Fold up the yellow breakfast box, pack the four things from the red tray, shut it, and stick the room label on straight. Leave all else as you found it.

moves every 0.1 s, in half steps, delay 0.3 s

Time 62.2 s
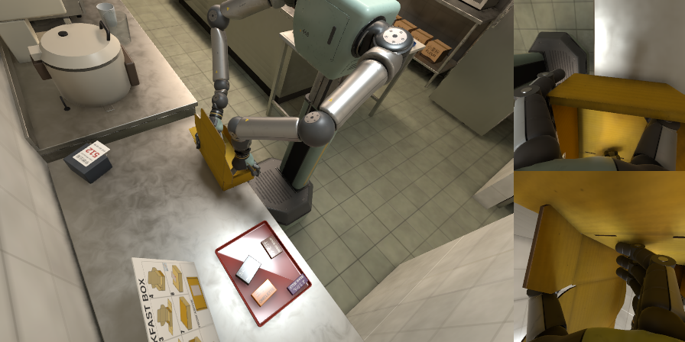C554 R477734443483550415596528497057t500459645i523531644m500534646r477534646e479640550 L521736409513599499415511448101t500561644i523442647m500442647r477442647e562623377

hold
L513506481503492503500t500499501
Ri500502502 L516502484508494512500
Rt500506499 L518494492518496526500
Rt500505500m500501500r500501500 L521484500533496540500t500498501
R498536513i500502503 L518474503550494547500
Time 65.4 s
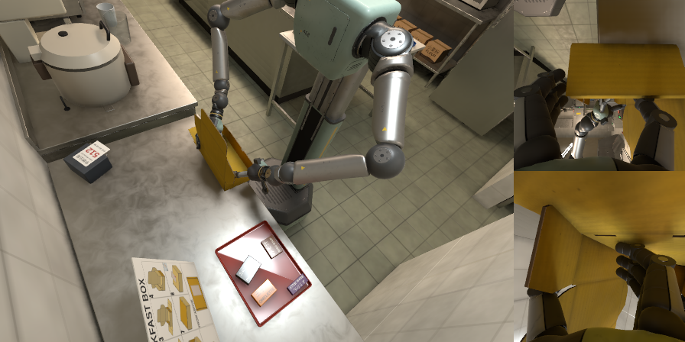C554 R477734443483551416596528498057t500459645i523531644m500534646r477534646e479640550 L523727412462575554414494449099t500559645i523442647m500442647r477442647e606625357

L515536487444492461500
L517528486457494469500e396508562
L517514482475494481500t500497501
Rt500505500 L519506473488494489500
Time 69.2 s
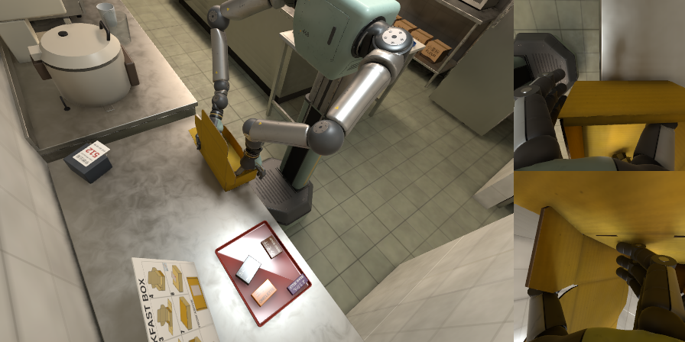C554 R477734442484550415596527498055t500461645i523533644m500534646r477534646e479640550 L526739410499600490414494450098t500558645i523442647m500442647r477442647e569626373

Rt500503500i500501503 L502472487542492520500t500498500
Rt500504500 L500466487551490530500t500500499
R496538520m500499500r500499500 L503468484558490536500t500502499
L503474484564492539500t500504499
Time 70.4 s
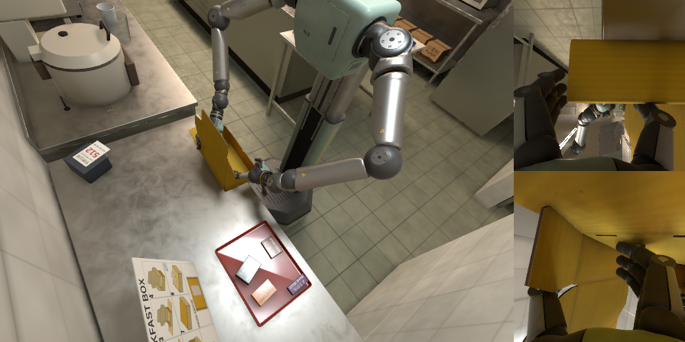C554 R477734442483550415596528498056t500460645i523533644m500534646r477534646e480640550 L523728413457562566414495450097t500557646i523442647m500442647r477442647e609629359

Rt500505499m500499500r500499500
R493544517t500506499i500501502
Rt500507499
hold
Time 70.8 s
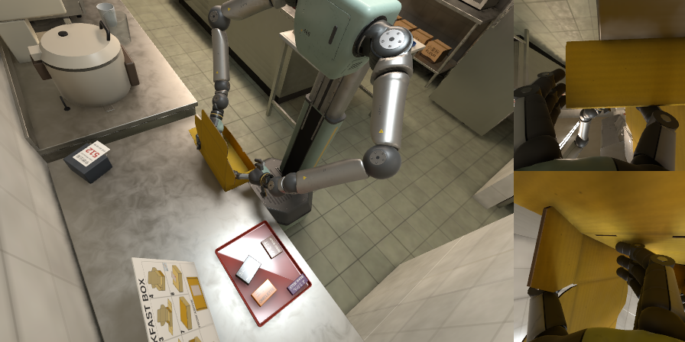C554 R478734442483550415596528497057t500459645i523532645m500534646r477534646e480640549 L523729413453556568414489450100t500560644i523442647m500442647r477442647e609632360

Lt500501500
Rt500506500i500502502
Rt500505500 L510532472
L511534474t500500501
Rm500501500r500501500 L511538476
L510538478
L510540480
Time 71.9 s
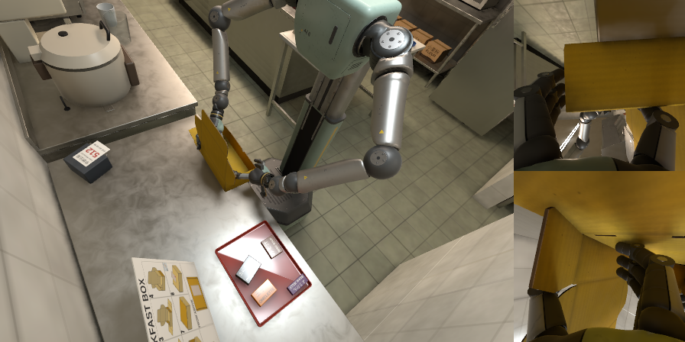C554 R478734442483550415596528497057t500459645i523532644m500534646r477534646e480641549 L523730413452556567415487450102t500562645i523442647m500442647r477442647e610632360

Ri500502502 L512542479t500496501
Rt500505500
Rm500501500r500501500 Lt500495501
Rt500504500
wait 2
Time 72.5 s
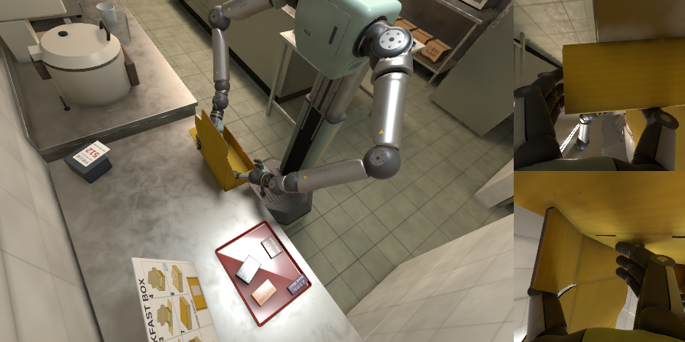C554 R478734442483550415596528497057t500459645i523532644m500534646r477534646e480641549 L523730414451557566415486449101t500561645i523442647m500442647r477442647e610632360

Rt500506499 L512532479t500496502
Rt500507499m500499500r500499500 L511520482514494479500
L508500485512494479500
L501476491506492479500t500496501
Rt500505499 L497450499490488474500t500497500
R493542519t500504500m500501500r500501500 L492428509473486469500t500499500
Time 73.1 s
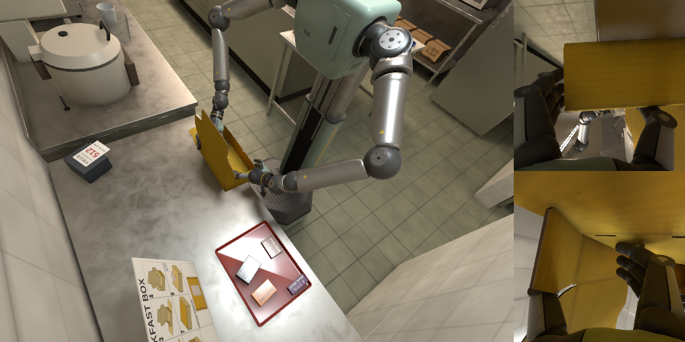C554 R478734442483550415596528497056t500460645i523532644m500534646r477534646e480641550 L523729413453558566415488449099t500559645i523442647m500442647r477442647e610632360

R493540519t500503500i500502503 L486430517460472460500t500502499
R493538519t500503500i500503503 L479446521459454456500t500503499
Rt500503500m500501500r500501500 L472468525468438460500t500503499
Rt500504500i500502502 L464484526477426467500
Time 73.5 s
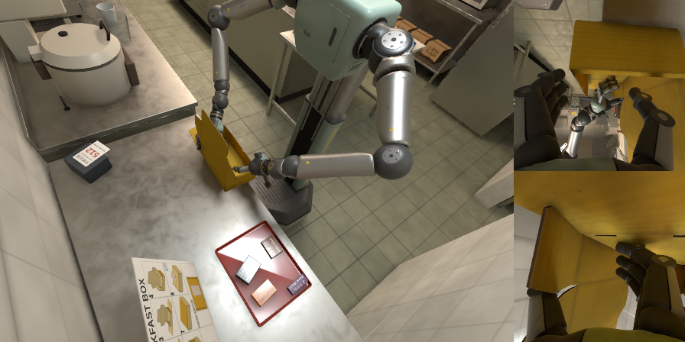C554 R477734442483551415596528498056t500460644i523532644m500533646r477533646e479640550 L523720413459572556417496444096t500556646i523442647m500442647r477442647e611623356

Rt500505500 L462500525481418472500
Rm500499500r500499500 L458510521482414474500
Rt500506500 L457526516483414480500
Rt500505500 L452544509483412486500
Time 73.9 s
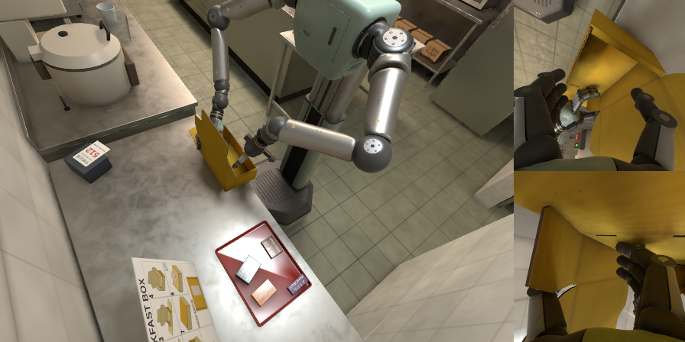C554 R477734442483550415596528498057t500460645i523532644m500534646r477534646e480640550 L517712418467593517456501410099t500559645i523442647m500442647r477442647e596620357

L461548502486424490500e403518579
Rt500503500 L471538501490444495500e423496562
Rm500501500r500501500 L480522498493468498500e455490537
Rt500502500
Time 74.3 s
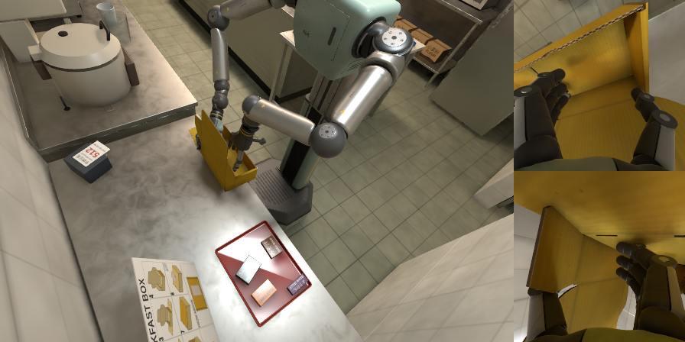C554 R477734442483550415596528497055t500461645i523533644m500534646r477534646e480640550 L508719420479597489517493402100t500559645i523442647m500442647r477442647e571627372

Ri500502503
hold
Rt500504500i500502503
Rt500505499i500501502m500499500r500499500
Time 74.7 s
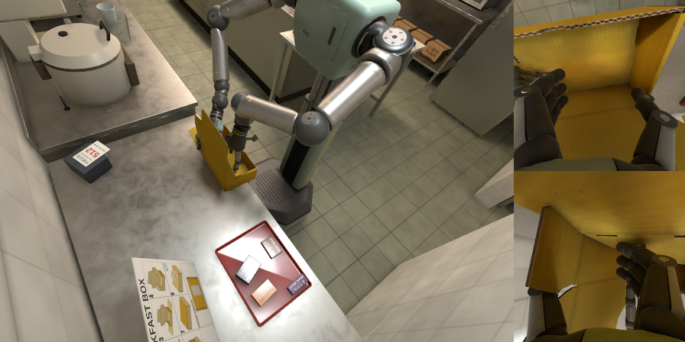C554 R477734442483550415596528497056t500460645i523533644m500534646r477534646e480640550 L505723420483597482537489408100t500559645i523442647m500442647r477442647e560626381

Rt500506499
hold
Rt500505500
Rt500504500
Rt500503500i500502502m500501500r500501500
Rt500503500 L498502501
Rt500502500 L496502501
Ri500502503
Rt500504500
Rt500505500i500501503
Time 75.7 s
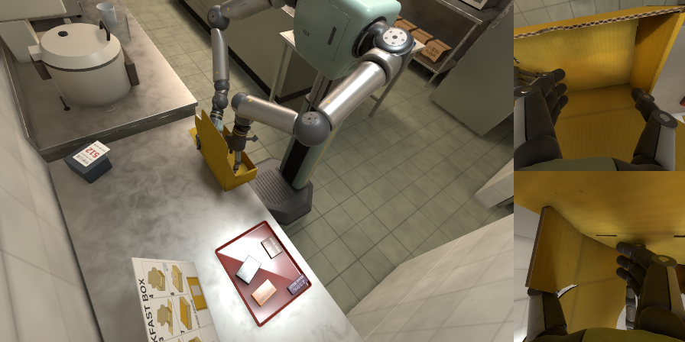C554 R477734442483550415596528498056t500460645i523533644m500534646r477534646e480640550 L505723420483597482536489408100t500559645i523442647m500442647r477442647e560626381

Rm500499500r500499500 L500500500497500499500t500498500i500501500m500501500r500501500
L499500498492508496500t500494500i500504500m500505500r500504500e480484510
Ri500501502 L500500494483518493500t500491500i500508500m500508500r500508500e461468523
L502500485470532484500t500489500i500510500m500511500r500510500e436450549
L502500480457542478500i500511500m500511500r500511500e419440578
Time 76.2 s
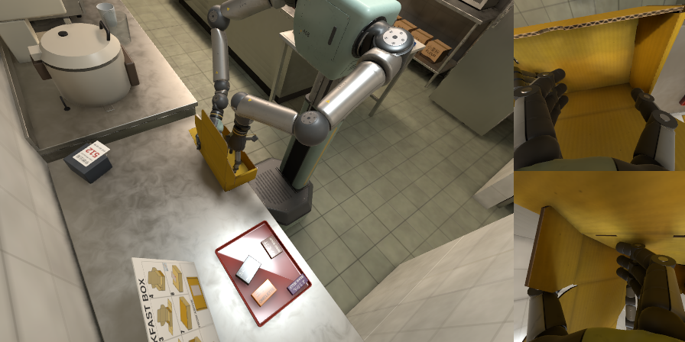C554 R477734442483550415596528498056t500460645i523532644m500534646r477534646e480640550 L505723420484597480536487407098t500559645i523443647m500443647r477442647e559626381

Ri500502502m500501500r500501500 L502498474450550476500t500494500i500511500m500511500r500511500e420446598
Rt500504499 L506496471448552474500t500495500i500504500m500505500r500505500e441476598
L506498471450550476500t500494500i500504500m500504500r500505500e462502585
Rt500503500 L507502475457544478500t500502500r500502500
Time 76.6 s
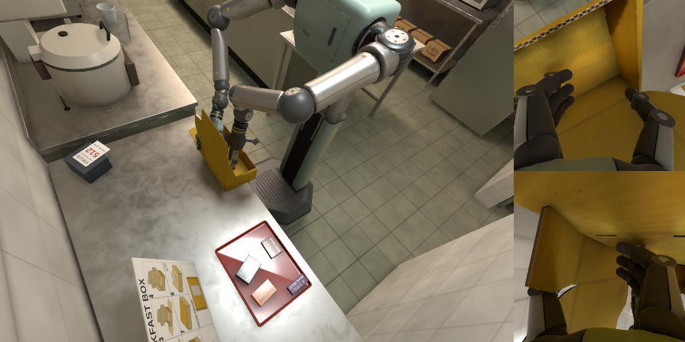C554 R477734442483550415596528498056t500460645i523532644m500534646r477534646e480640550 L506723416487591460507461408076t500549645i523454647m500455647r477454647e546616392

L509504476470532484500t500492499i500508499m500508499r500508499
L514508479482518491500t500501500i500502500m500501500r500501500
Rt500504500 L515510481491508497500t500497500
Rt500505500i500501503m500499500r500499500 L516512483t500499500
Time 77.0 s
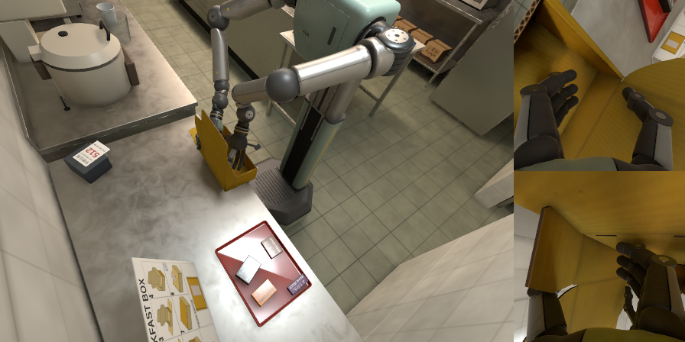C554 R477734442483550415596528498057t500460645i523533644m500534646r477534646e480640550 L507723409483576437469435431068t500546645i523459647m500460647r477459647e537614410

L513510488t500498500
L508506491i500499500
Ri500501502
hold
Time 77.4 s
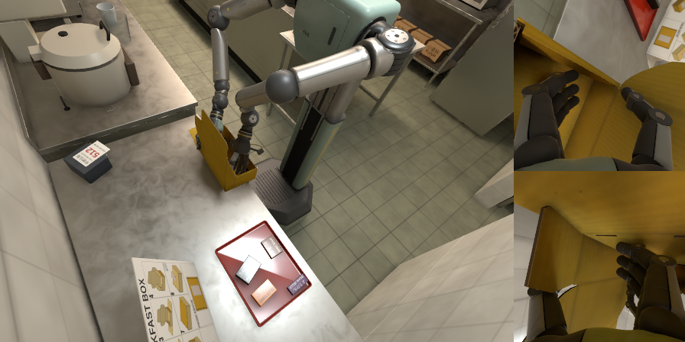C554 R477734442483550415596528497057t500460645i523533644m500534646r477534646e480640550 L510724406481572433463432437065t500543645i523461647m500461647r477461647e537617411

Rt500504500i500502502m500501500r500501500 L501502497i500499500
Rt500503500
L503502497
L506502492
L507500489i500498500
Rt500504499i500501502 L508498487
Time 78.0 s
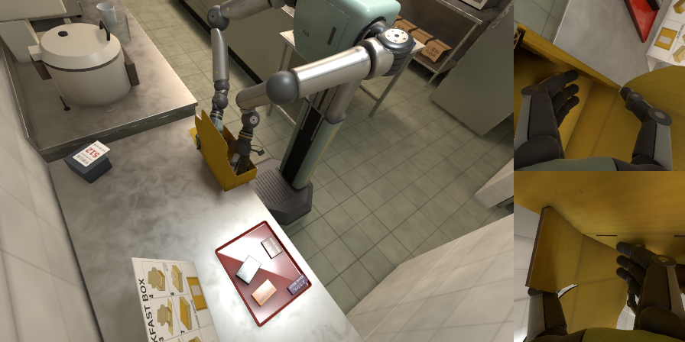C554 R477734442483550415596528498056t500460645i523533644m500534646r477534646e480640550 L511725405481572433464432436064t500542645i523461647m500461647r477460647e538617410

L508498487
L510496486
Rt500504500 L512496486i500502500
L512498486
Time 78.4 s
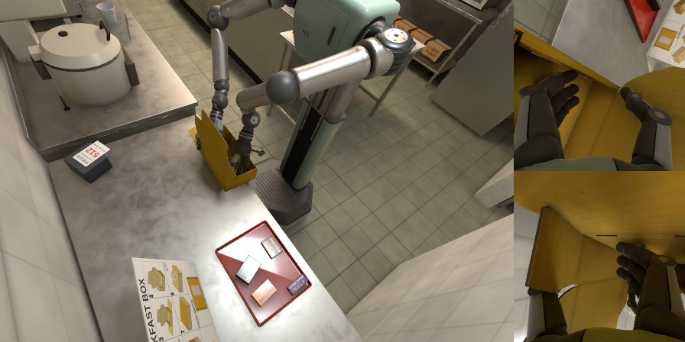C554 R477734442483550415596527497056t500460645i523533644m500534646r477534646e480640550 L511725404481572434465432436064t500542645i523458646m500461647r477460647e538616409

L512500486i500505500
Li500506500
Rt500503500 Li500507500
Ri500501502 Li500508500
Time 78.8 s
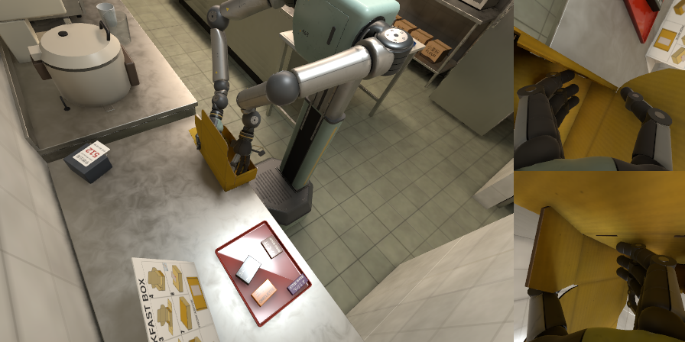C554 R477734442484550415596527498056t500461645i523533644m500534646r477534646e480640550 L511724404480573434466432435064t500542645i523456646m500460647r477460647e538616408

Li500509500
hold
L509506489i500510500
L508512491i500511500
L506516492
L505518490i500508501
L505518488
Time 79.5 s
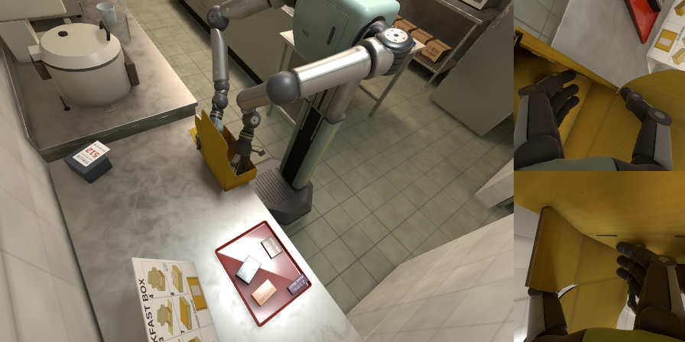C554 R477734442483550415596527497056t500461645i523533644m500534646r477534646e480640550 L511724404481573434466432435064t500542645i523457646m500460647r477460647e538616408

L502516487
L502514487i500502501
L503514489i500501501
L503514489497502499500i500499501
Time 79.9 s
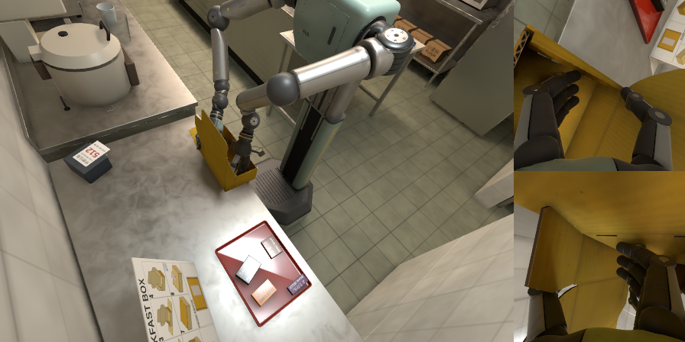C554 R477734442483550415596528497056t500460645i523533644m500534646r477534646e480640550 L511727405482573434465433435064t500542645i523465646m500460647r477460647e538618410

L501514491
L501514491i500498502
L501514491t500498500i500497502
L501512491i500496501
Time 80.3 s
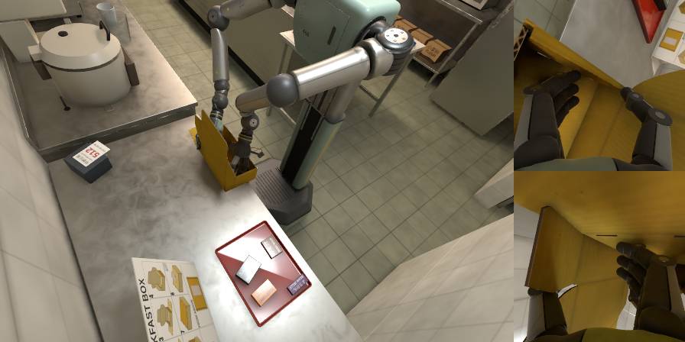C554 R477734442483550415596528497056t500460645i523533644m500534646r477534646e480640550 L511729405482573434464433435065t500543645i523465646m500460647r477460647e539620411

Lt500496500
Lt500495501i500497500
hold
L502510493t500494501
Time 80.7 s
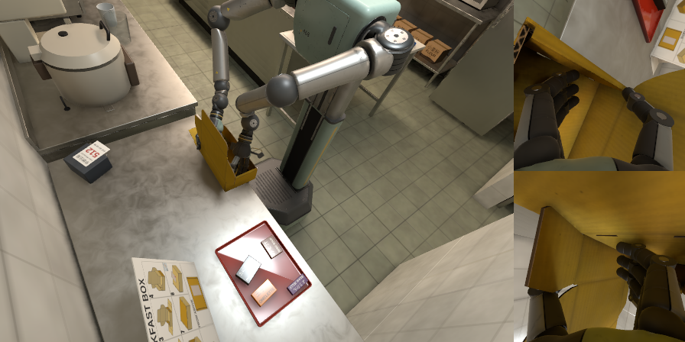C554 R477734442483550415596528497056t500460645i523533644m500534646r477534646e480640550 L511730405481572433464431437066t500545645i523462648m500460647r477460647e539621412

Li500498500
Lt500493500i500498499
L502512493506500494500
L504514492509500489500t500496500i500500499
L504516492509500489500t500494500i500503500m500502500r500502500
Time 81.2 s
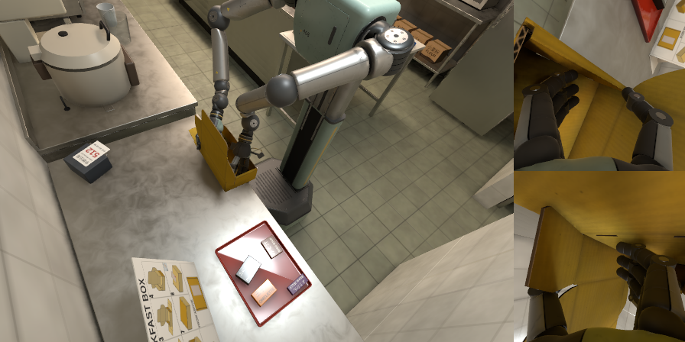C554 R477734442483550415596528497056t500460645i523533644m500534646r477534646e480640550 L511730405481571432464431437066t500544645i523460647m500460647r477460647e538621412

R495540518 L504518492511498488500t500492500i500504500m500503500r500503500
L503518491512498486500
L503520491512498486500
R493542519 L505522490513498488500t500495501i500498500m500497500r500498500
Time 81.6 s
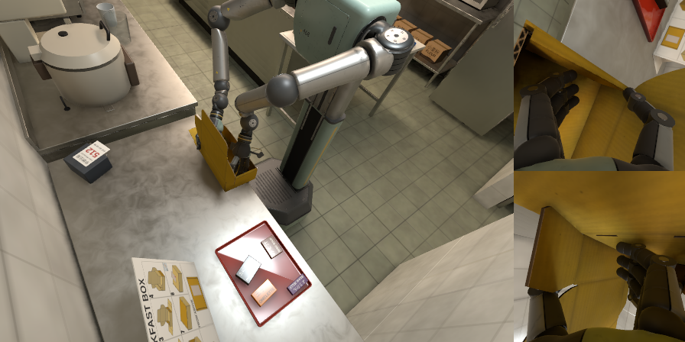C554 R477734442483550415596528497056t500460645i523533644m500534646r477534646e480640550 L511730405484574434460434436067t500546644i523460647m500461647r477461647e538621411

Rt500505499 L505522490513498488500t500493501m500497500
Rm500499500r500499500 L503522491t500490502
L501522489510496493500t500488502
Lt500486502r500499500
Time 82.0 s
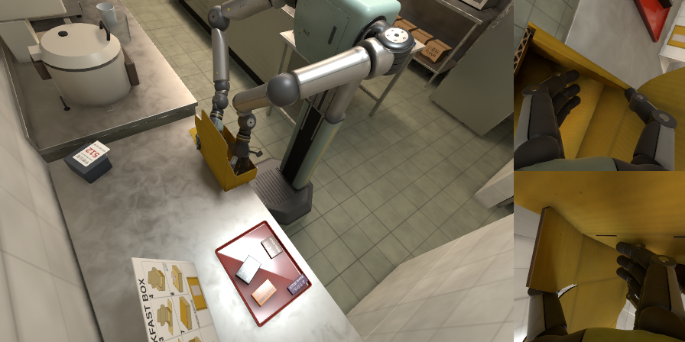C554 R477734442483549415596528497057t500460645i523533644m500534646r477534646e480641550 L512730406489577437456439434070t500549644i523461647m500462647r477462647e538619410

Lt500483502
Rt500504500 L502522487t500482501
Rt500503500m500501500r500501500 Lt500480501
Lt500479500
Rt500503500 L505526488511500495500t500478500
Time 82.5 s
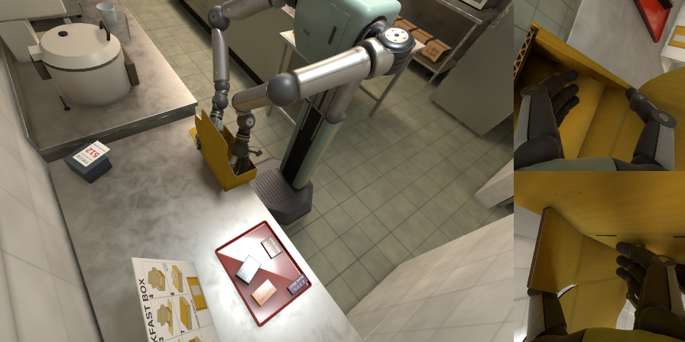C554 R477734442483550415596528497056t500460645i523532644m500534646r477534646e480641550 L512730407490577437455440434072t500550644i523460647m500460647r477461647e538620411

Rt500504500 L508528487513504494500t500477500
Rt500505499m500499500r500499500 L508530487512504492500t500476500
Rt500506499i500501502 L510532486512504492500t500475499
L510534486512506492500t500474499
L512536486512506490500t500472498
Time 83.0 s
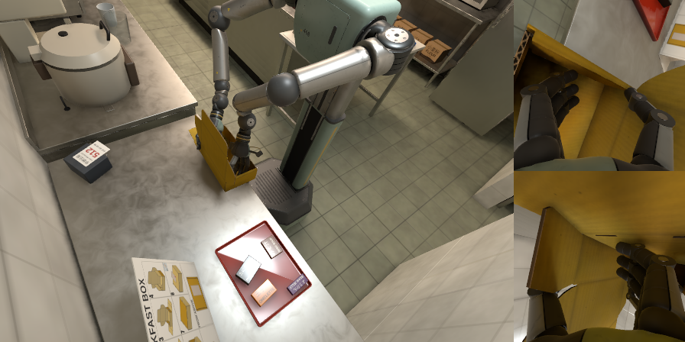C554 R477734442483550415596528497057t500460645i523532644m500534646r477534646e480641550 L512730406488576436455439435070t500548645i523460647m500460647r477460647e539619410

R493544519t500505500 Lt500471498
Rt500504500i500502502 Lt500469498
Rm500501500r500501500 Lt500468497
Rt500504500 Lt500467497
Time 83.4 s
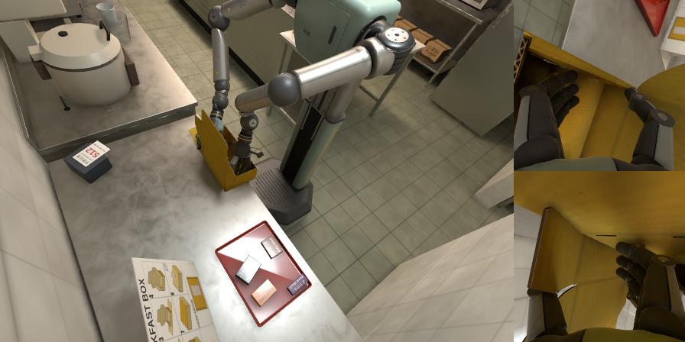C554 R477734442483549415596528497056t500460645i523532644m500534646r477534646e480641549 L512730406484576437452439437071t500549645i523460646m500460647r477460647e539619409

Lt500466496i500500502
hold
Rt500506499i500502502m500499500r500499500 Lt500465495
Ri500501502
Rt500507499 L512534486t500469496i500495501m500495500r500495500
Rt500506500 L510528486508500493500t500472497i500490501m500492500r500491500
Rt500505500i500502502 L507520489508498498500t500477499i500485501m500489500r500489500
Rt500504500m500501500r500501500 L503502495505494503500t500482501i500482500m500488500r500488500
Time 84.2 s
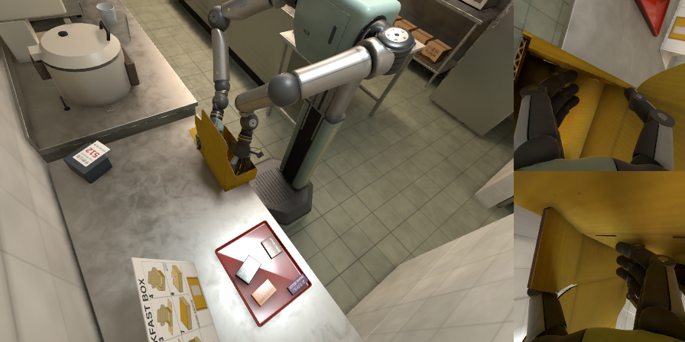C554 R478734442483549415596528497056t500460645i523532644m500534646r477534646e480641549 L512730406485576437452439437070t500548645i523460646m500460647r477460647e539619409

L498480501504492507500t500489502i500485499m500488500r500489500
R493542519 L499456511514496504500t500495502i500493499m500490500r500491500
R493540519i500502503 L504438520526504496500t500508502i500499500
L518436524544518480500t500521500i500501500
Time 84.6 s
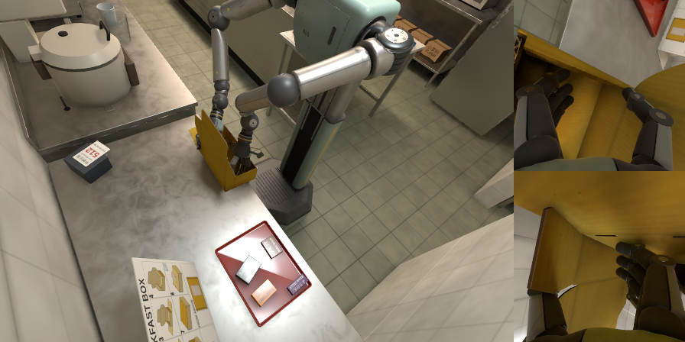C554 R477734442484550415596527498056t500460645i523532644m500534646r477534646e480640550 L511729406483575436455437437075t500543645i523446648m500450647r477449647e539619409

R495540518 L531448526557532468500t500523499e563406367
L537468524561544462500t500518498e579430377
L540492521558548459500t500510498e574468408
L532524515546540465500e547512450
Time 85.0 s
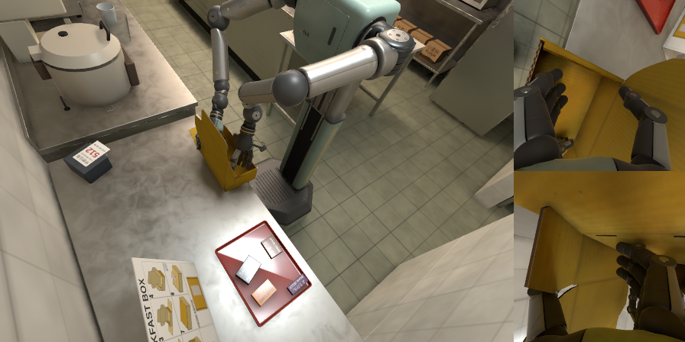C554 R477734442483550415596527497056t500460645i523533644m500534646r477534646e480640550 L513718410484586452450451429085t500543648i523439647m500440647r477441647e542605395

L520552510530530474500t500503499e525550480
L511576507514518483500e506570505
L503582503505508490500e495566518
L501570502e497556518
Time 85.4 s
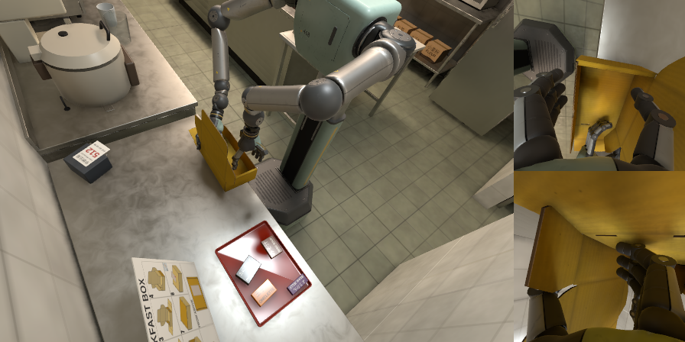C554 R477734442483550415596528497057t500460645i523532644m500534646r477534646e480640550 L521715414499599489423493437102t500559646i523440647m500440647r477441647e555598376

L498552501e507550508
L500538500
L500530500
L498520501
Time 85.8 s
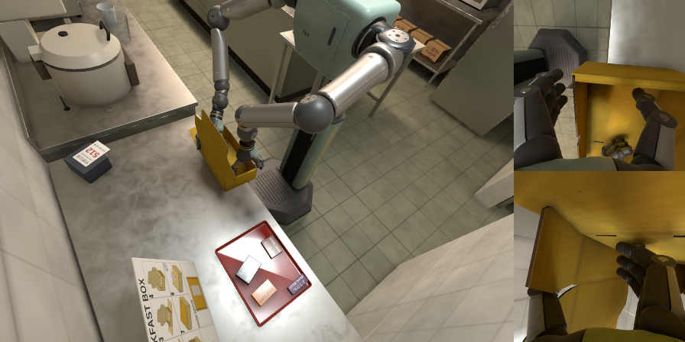C554 R477734442483550415596528498057t500460645i523532644m500534646r477534646e480640550 L523732416510599498416508447104t500561645i523440647m500440647r477441647e556612379

L498514501
hold
L500508500
hold
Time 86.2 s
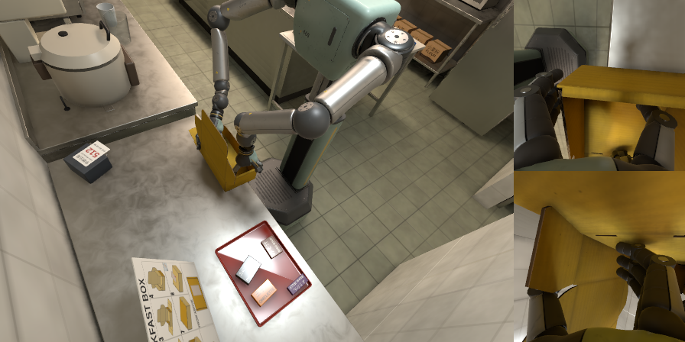C554 R477734442483550415596528497057t500460645i523532644m500534646r477534646e480640550 L524739415510600498416507446104t500561645i523440647m500440647r477441647e556617380

hold
L500510500
L500516500
L500520500t500502500
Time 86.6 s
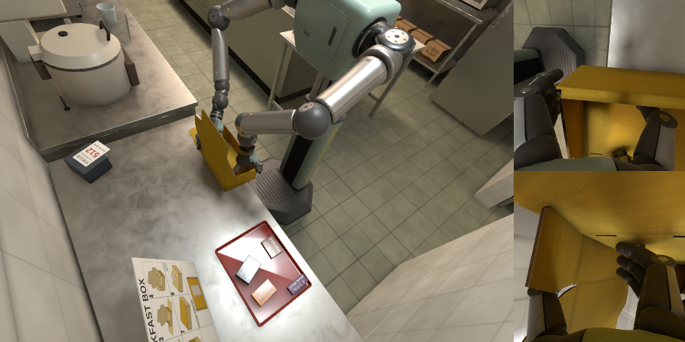C554 R477734442483550415596528497057t500460645i523532644m500534646r477534646e480640550 L523739415508600497416505446103t500561645i523440647m500440647r477441647e556618380

R493540519 L500522500
L500524500
Rt500505500 L500526500
hold
